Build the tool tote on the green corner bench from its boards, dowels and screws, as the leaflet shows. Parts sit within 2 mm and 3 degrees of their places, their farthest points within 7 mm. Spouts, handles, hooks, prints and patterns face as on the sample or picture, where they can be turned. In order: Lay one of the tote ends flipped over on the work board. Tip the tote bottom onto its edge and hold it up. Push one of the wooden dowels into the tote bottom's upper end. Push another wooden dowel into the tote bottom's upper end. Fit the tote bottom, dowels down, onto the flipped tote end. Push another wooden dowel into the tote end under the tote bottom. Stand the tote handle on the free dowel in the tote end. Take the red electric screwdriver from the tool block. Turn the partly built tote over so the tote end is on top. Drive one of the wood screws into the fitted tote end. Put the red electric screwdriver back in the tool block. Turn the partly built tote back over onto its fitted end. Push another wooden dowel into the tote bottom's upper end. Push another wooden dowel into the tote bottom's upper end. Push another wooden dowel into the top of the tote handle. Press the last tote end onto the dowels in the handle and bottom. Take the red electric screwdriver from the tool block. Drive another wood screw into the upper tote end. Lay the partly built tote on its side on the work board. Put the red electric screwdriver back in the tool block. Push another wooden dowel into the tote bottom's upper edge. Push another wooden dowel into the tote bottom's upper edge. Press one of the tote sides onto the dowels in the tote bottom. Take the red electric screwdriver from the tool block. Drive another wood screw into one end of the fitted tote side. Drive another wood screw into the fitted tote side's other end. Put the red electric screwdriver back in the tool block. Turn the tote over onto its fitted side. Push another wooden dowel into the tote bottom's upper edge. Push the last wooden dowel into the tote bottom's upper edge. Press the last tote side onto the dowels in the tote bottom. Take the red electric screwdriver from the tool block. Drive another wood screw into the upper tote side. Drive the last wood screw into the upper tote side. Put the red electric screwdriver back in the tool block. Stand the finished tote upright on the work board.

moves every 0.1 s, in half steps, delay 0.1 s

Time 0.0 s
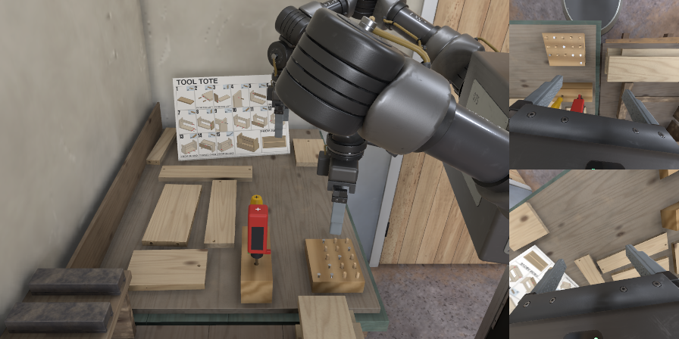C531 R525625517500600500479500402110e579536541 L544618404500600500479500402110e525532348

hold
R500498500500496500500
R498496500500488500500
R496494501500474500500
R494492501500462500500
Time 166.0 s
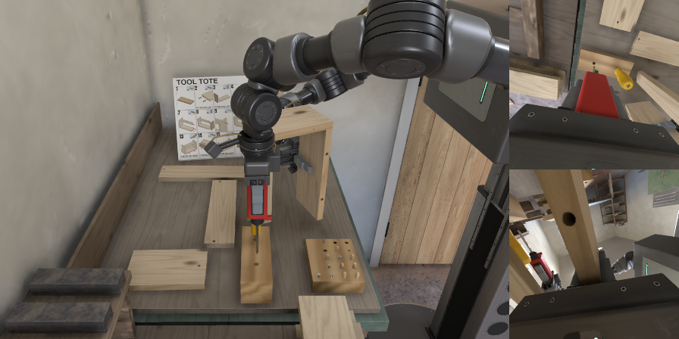C531 R545638480541500409591500541018e570610576 L506625418502600501498499600042e554531387

R502496500482502539500
R502496500476500550500 L502496502
R502498498473500563500
R500496500468500575500
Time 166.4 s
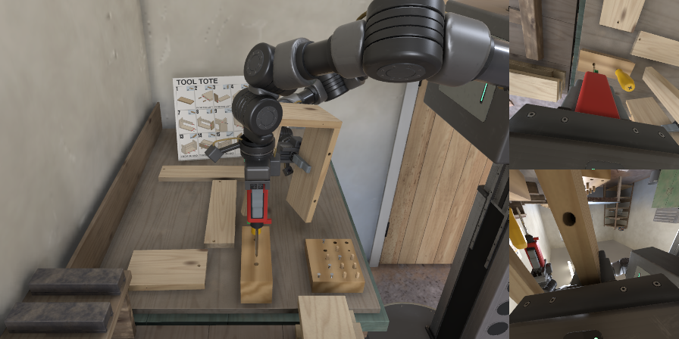C531 R545638479539500408590521538018e570610577 L506626418501600501499499600042e554532386

R502498500464500584500
R502498502461500589500
R502498500460502595500
R502496500458502596500
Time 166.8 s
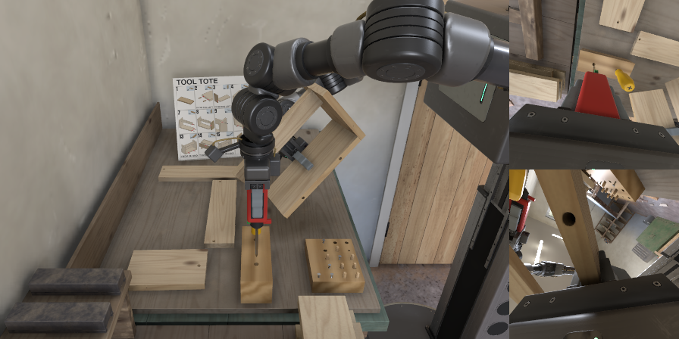C531 R545638479540500408557579524018e569606578 L506626418501600501499499600042e554532386

R500496500458500596500
R500498500458500596500
R500498500458500596500
R502498500458500594500
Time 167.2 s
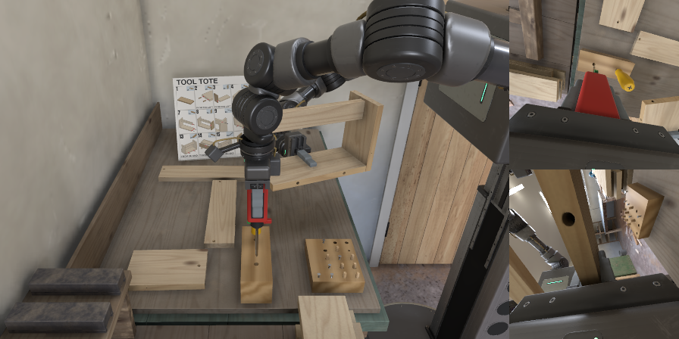C531 R545638479539500408489599496018e567602580 L506626418501600501499499600042e554531386

R502496500459500593500
R502496500461500589500
R502496502464500584500
R502496502466500575500
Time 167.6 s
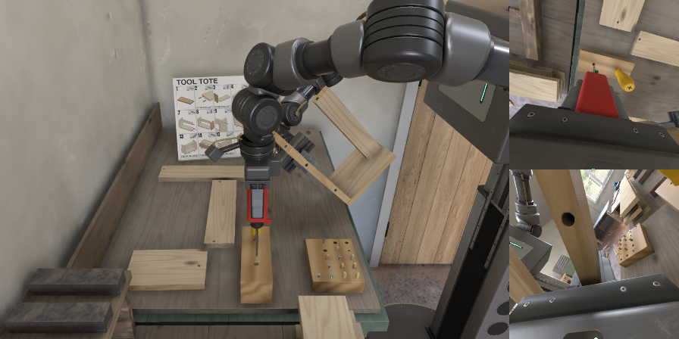C531 R545638479539500408429563470018e566599581 L506626418501600501499499600042e554531386

R500496500471500564500
R502498500476500550500
R502498500483500535500
R502498498491500523500
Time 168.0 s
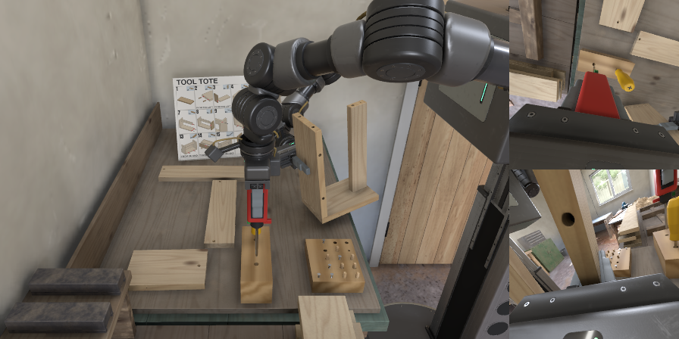C531 R545638479539500408409518462018e564596581 L506626418501600501499499600042e554531386

R490494492496506511500
R478492482498512502500
R460488470500522498500
R446486459501530496500
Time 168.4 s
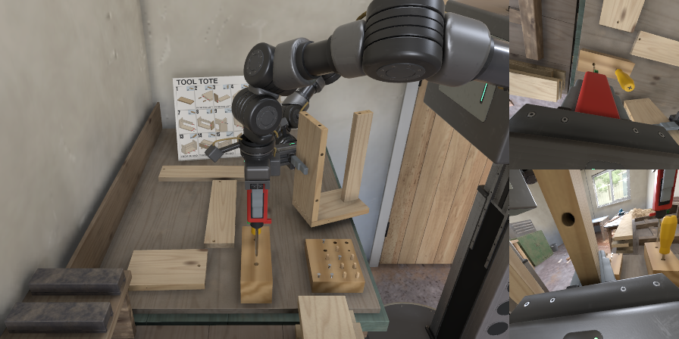C531 R542638478535500406406500465018e564597581 L506626418501600501499499600042e554532386

R436484453501534496500
R438486454500532498500
R449486464500526498500
R466490477501518496500
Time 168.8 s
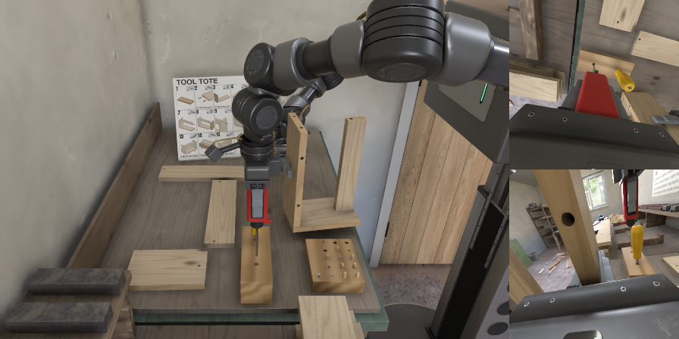C531 R532636470517500401401500483018e565601579 L506626418501600501499499600042e554531386

R481492488499510496500
R495494495500504498500
hold
hold
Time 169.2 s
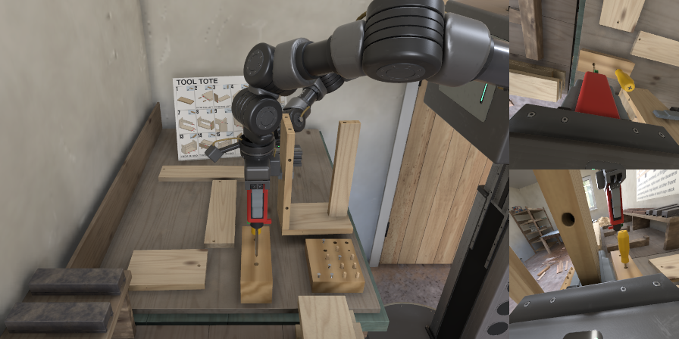C531 R525635466505500400400500495018e565603577 L506626418501600501499499600042e554532386

hold
R502496500498500498500
R502504500 L502504500
R502516500 L502520500498500500500
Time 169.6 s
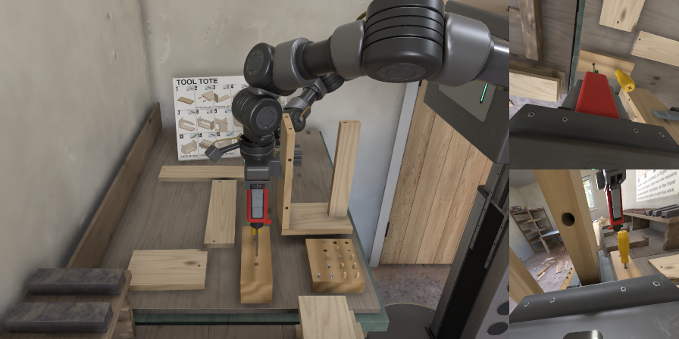C531 R525635466505500400400500495018e565603577 L506626418501600501499499600042e554532386

R502528500 L502532498
R502532500501500496500 L500532500e492534500
R502530500 L500532500e493536495
R502522500 L502536500
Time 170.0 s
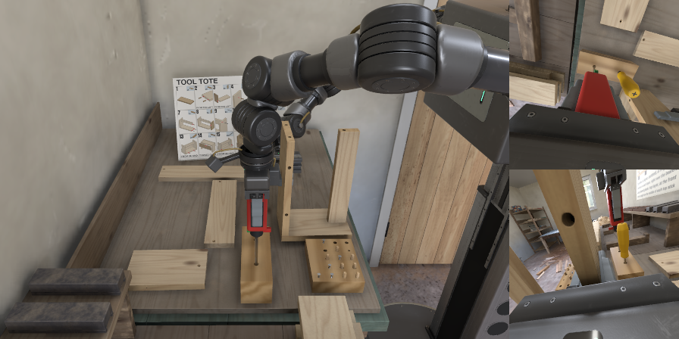C531 R525640466505500400400500495018e566605575 L506632418501600500499500600042e553536387

R502514500 L504542499
L502544500
L502542500
L500540500
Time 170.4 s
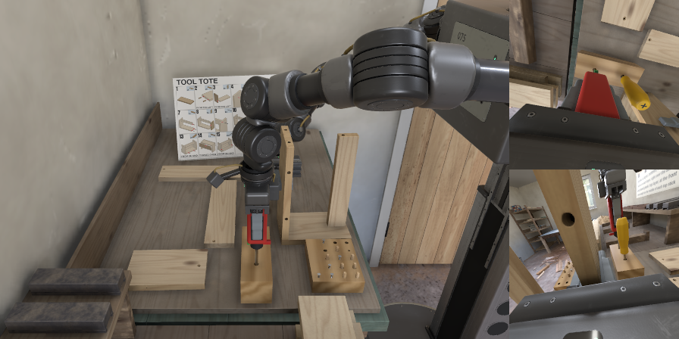C531 R525643466505500400400500495018e566607574 L506641418501600500499500600042e552543387

L500530500
hold
L502500500
hold
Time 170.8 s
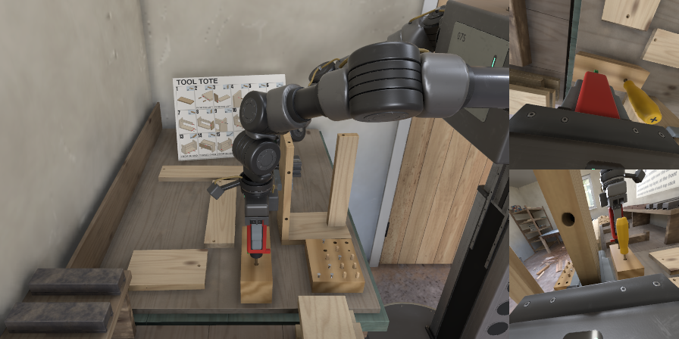C531 R525643466505500400400501495018e566607574 L506647418501600500499500600042e551548387

hold
hold
L500498500500500498522
hold
hold
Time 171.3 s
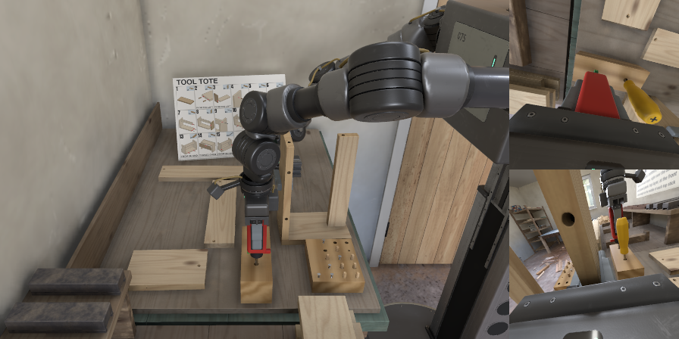C531 R525643466505500400400500495018e566607574 L506647418502600500499500600042e551548387

hold
hold
hold
hold
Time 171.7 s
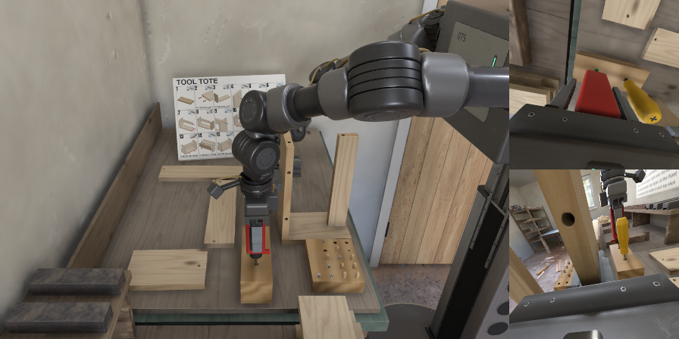C531 R525643466505500400400500495018e566607574 L506647418502600500499500600064e551548388

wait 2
L500484500
L500466500
L500442500
L502428502
L500418500
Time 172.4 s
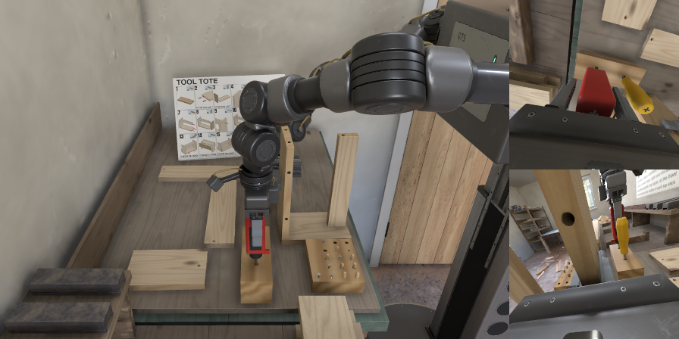C531 R525643466505500400400500495018e566607574 L507641418502600500499500600064e552544387

L500420500
L500432500
L502452502
L502474500
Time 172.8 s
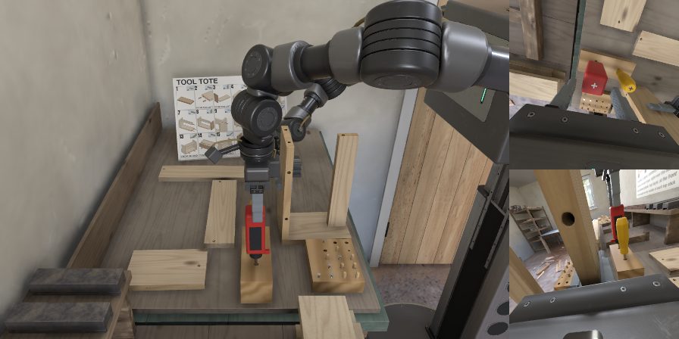C531 R525643466505500400400500495018e566607574 L506625418502600500499500600064e554534386

hold
hold
hold
L516502509500502500460
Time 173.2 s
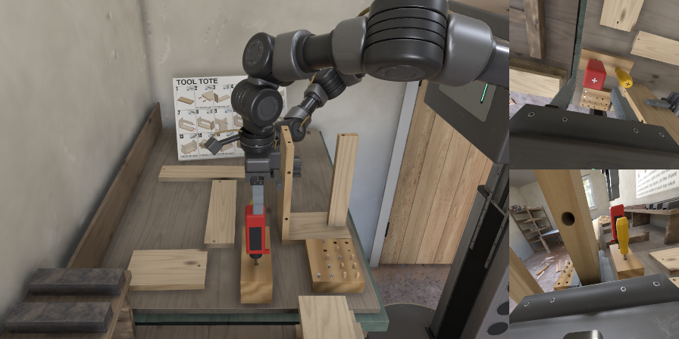C531 R525643466505500400400500495018e566607574 L507622418502600500499500600064e554531386

L536504516500504502460
L561512525500506502460e509490475
L579524531500506500469
L586542536500508500500
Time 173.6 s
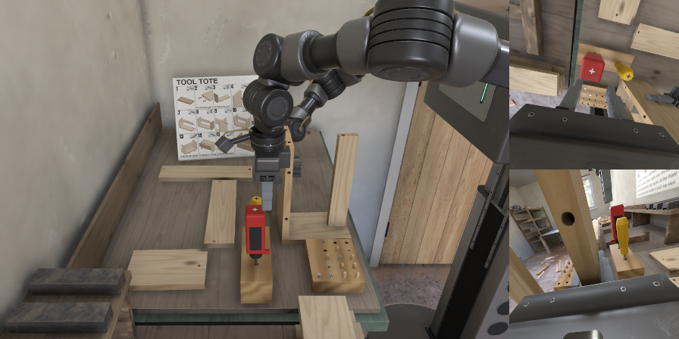C531 R525643466505500400400501495018e566607574 L511623420501600500500500600046e555530383

L584556536500508500500
L579564533500508500500
L579566533500508500500
L579568533500508500500
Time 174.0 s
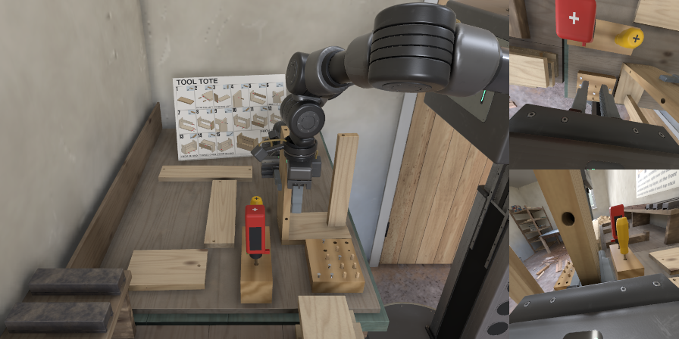C531 R525643466505500400400500495018e566607574 L530633428501600499506500600022e555535380

L579568533500508500500
L577566532500508500500
L575566532500508500500e486550530
L568570528502506500500e489556533
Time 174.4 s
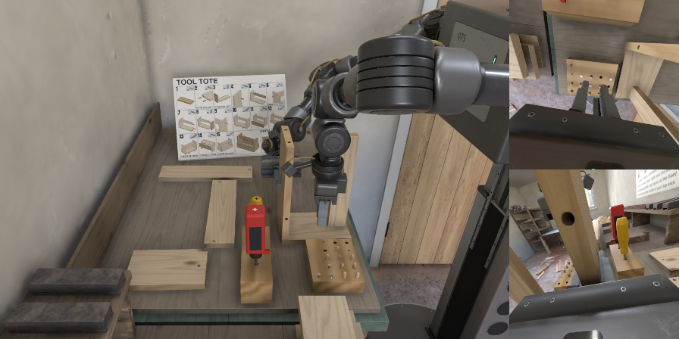C531 R525643466505500400400500495018e566607574 L544645434500600499511501599022e552545384

L556572522500506500500e490558529
L534564515e495554522
L518550506e497542515
L504528501
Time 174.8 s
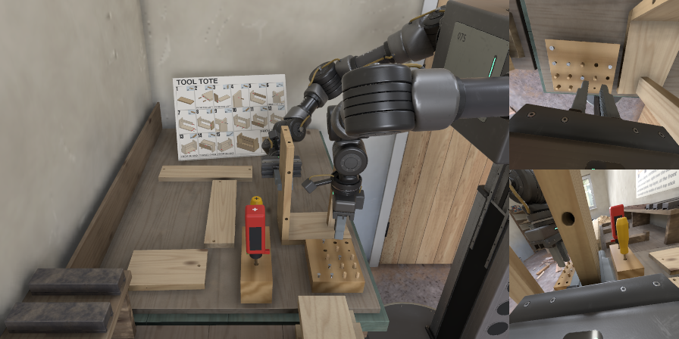C531 R525643466505500400400500495018e566607574 L557661439500600499516501599022e550557390

hold
hold
hold
L498516500502500502500
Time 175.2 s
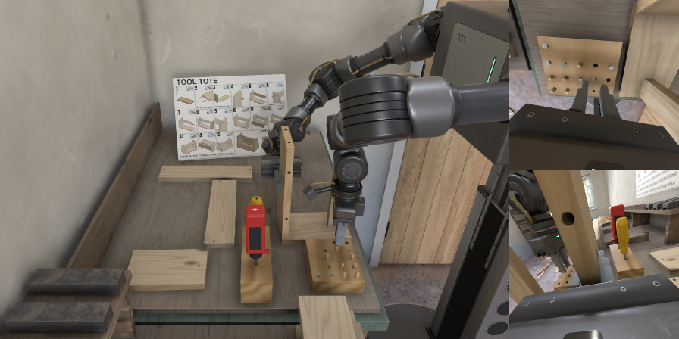C531 R525643466505500400400500495018e566607574 L558665439500600499516501599022e550560391

L498530500
L500538500
L498532500
L500520500
